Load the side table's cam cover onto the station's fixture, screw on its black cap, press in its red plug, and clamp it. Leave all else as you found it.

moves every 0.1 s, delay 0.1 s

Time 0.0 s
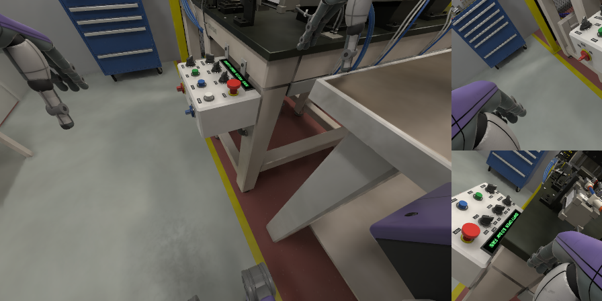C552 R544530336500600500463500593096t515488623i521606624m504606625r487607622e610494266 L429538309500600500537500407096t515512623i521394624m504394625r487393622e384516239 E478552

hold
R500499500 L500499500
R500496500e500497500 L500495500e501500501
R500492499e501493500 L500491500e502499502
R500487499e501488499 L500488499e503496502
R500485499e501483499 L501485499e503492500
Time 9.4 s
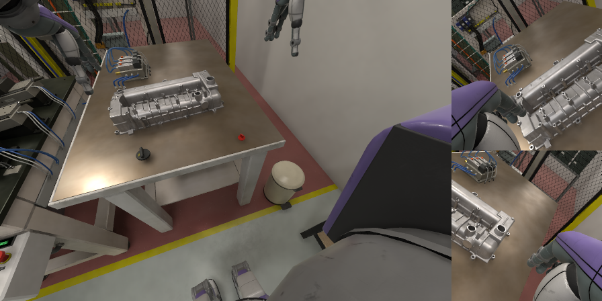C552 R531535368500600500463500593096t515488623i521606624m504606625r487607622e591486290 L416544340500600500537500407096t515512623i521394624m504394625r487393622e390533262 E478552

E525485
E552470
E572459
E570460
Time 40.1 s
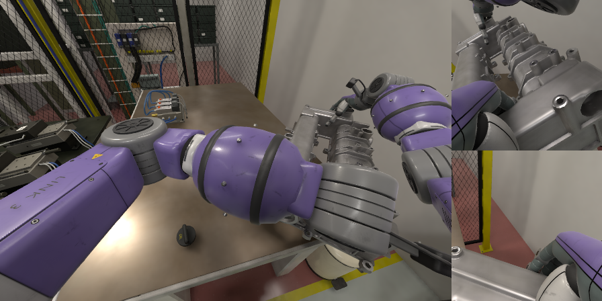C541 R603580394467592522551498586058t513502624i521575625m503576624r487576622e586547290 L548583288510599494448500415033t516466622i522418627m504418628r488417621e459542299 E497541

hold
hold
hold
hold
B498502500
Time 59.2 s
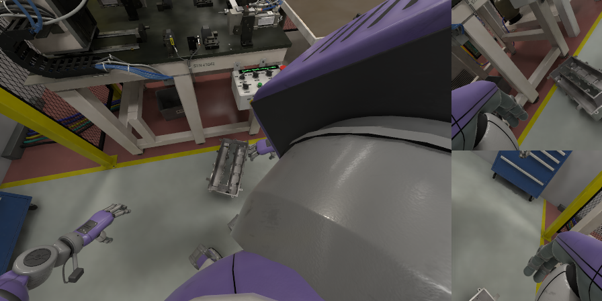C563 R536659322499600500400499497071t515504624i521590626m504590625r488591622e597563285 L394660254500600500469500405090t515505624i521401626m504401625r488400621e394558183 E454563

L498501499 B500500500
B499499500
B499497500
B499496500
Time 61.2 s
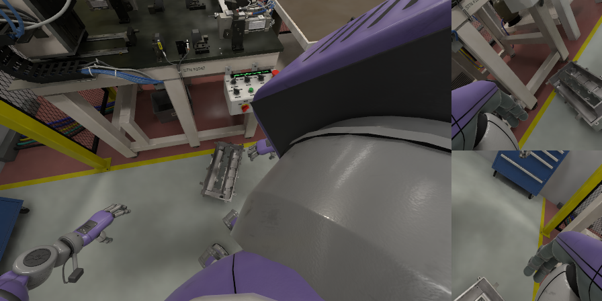C563 R536659322499600500400499497071t515504624i521590626m504590625r488591622e597563285 L394660254500600500469500405090t515505624i521401626m504401625r488400621e394558183 E454563

B498490500
B498491501
B498492501
B498493501
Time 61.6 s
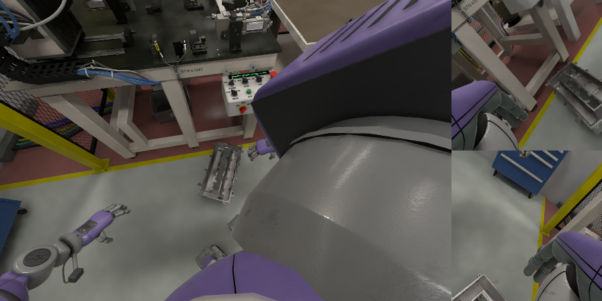C563 R536659322499600500400499497071t515504624i521590626m504590625r488591622e597563285 L394660254500600500469500405090t515505624i521401626m504401625r488400621e394558183 E454563

B498493500
B499494500
B499495500
B499496500
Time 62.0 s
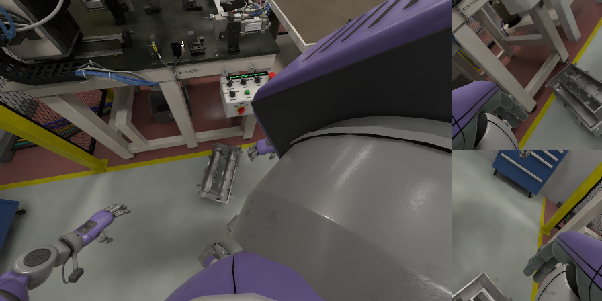C563 R536659322499600500400499497071t515504624i521590626m504590625r488591622e597563285 L394660254500600500469500405090t515505624i521401626m504401625r488400621e394558183 E454563

B499497500
B500498500
hold
hold
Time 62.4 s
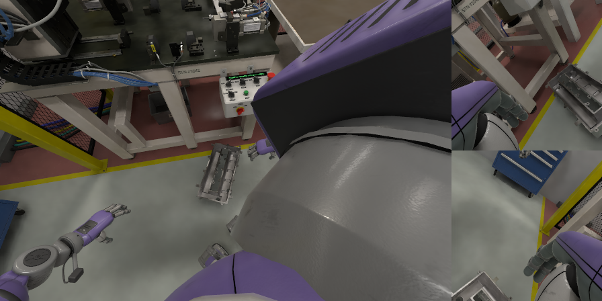C563 R536659322499600500400499497071t515504624i521590626m504590625r488591622e597563285 L394660254500600500469500405090t515505624i521401626m504401625r488400621e394558183 E454563

B500499500
hold
B499499500
B499498500
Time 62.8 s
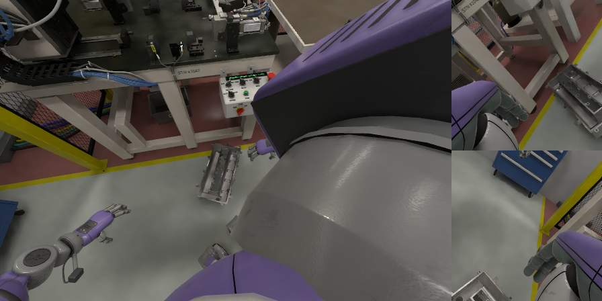C563 R536659322499600500400499497071t515504624i521590626m504590625r488591622e597563285 L394660254500600500469500405090t515505624i521401626m504401625r488400621e394558183 E454563

hold
B500498500
B500497501
B500497501
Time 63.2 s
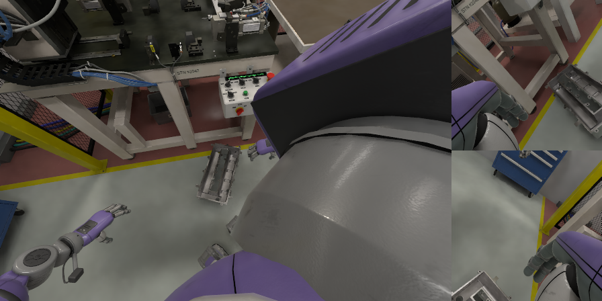C563 R536659322499600500400499497071t515504624i521590626m504590625r488591622e597563285 L394660254500600500469500405090t515505624i521401626m504401625r488400621e394558183 E454563

B499497500
B499497500
B499496500
B499496500
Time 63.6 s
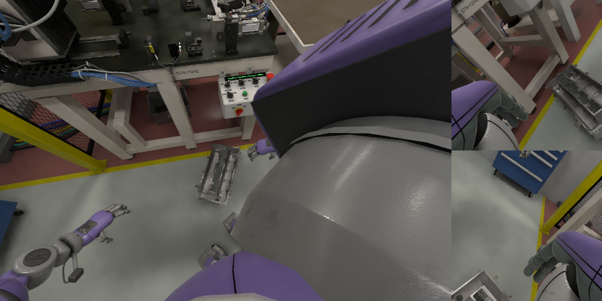C563 R536659322499600500400499497071t515504624i521590626m504590625r488591622e597563285 L394660254500600500469500405090t515505624i521401626m504401625r488400621e394558183 E454563

B499495500
B499495500
B499495501
B499495501
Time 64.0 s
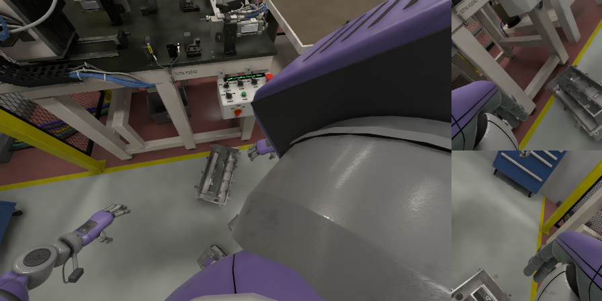C563 R536659322499600500400499497071t515504624i521590626m504590625r488591622e597563285 L394660254500600500469500405090t515505624i521401626m504401625r488400621e394558183 E454563

B499495500
B499495500
B499495500
B499495500
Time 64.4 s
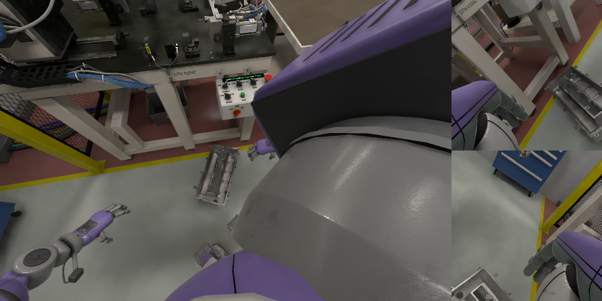C563 R536659322499600500400499497071t515504624i521590626m504590625r488591622e597563285 L394660254500600500469500405090t515505624i521401626m504401625r488400621e394558183 E454563

B499495500
B499494501
B500502500
hold
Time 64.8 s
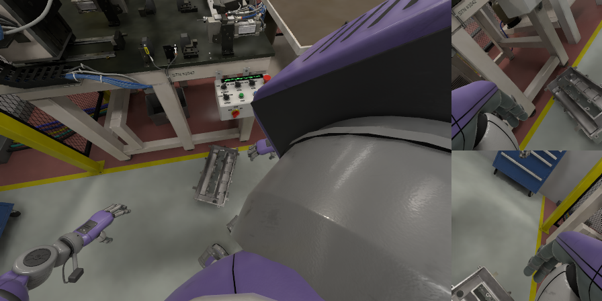C563 R536659322499600500400499497071t515504624i521590626m504590625r488591622e597563285 L394660254500600500469500405090t515505624i521401626m504401625r488400621e394558183 E454563

hold
hold
hold
hold
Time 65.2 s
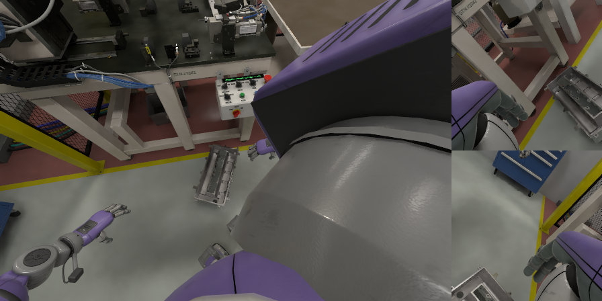C563 R536659322500600500400500497071t515504624i521590626m504590625r488591622e598563285 L394660254500600500469500405090t515505624i521401626m504401625r488400621e395558183 E454563

hold
hold
hold
hold
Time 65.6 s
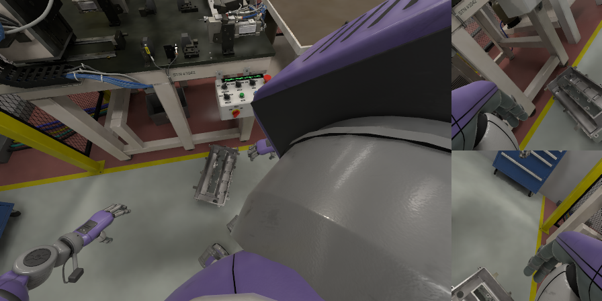C563 R536659322499600500400500497071t515504624i521590626m504590625r488591622e597563285 L394660254500600500469500405090t515505624i521401626m504401625r488400621e395558183 E454563

hold
hold
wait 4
B501503500
B501505500
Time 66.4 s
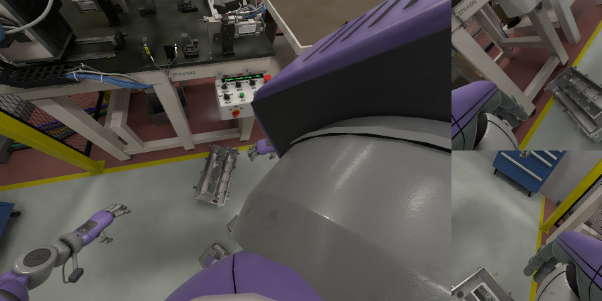C563 R536659322499600500400499497071t515504624i521590626m504590625r488591622e597563285 L394660254500600500469500405090t515505624i521401626m504401625r488400621e394558183 E454563

B501506500
hold
B498497500
B493490500
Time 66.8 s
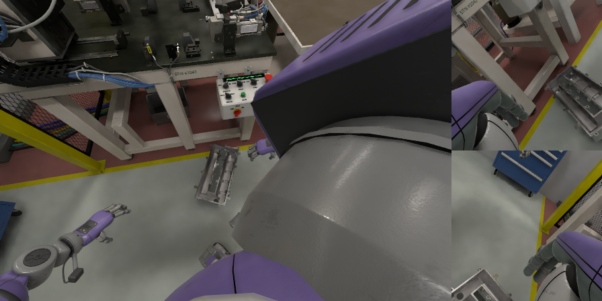C563 R536659322500600500400500497071t515504624i521590626m504590625r488591622e597563285 L394660254500600500469500405090t515505624i521401626m504401625r488400621e395558183 E454563

B486484501
B479479501
B473474502
B468469502
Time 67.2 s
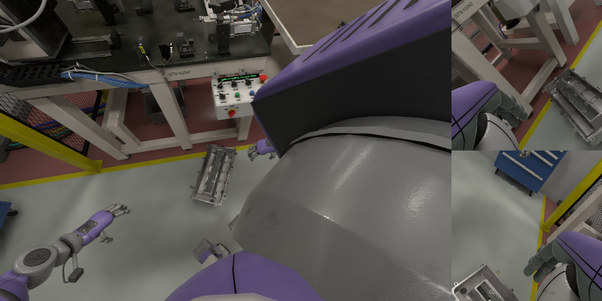C563 R536659322500600500400500497071t515504624i521590626m504590625r488591622e596562285 L394660254500600500469500405090t515505624i521401626m504401625r488400621e393558183 E454563

B466466502
B465465502
B467468502
B471472501
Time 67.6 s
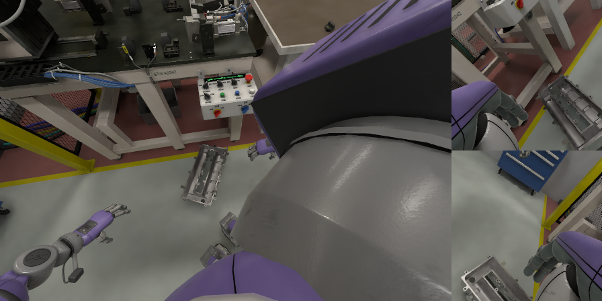C563 R536659322499600500400499497071t515504624i521590626m504590625r488591622e594562285 L394660254500600500469500405090t515505624i521401626m504401625r488400621e391558183 E454563

B476477501
B482482501
B491490501
B498496500
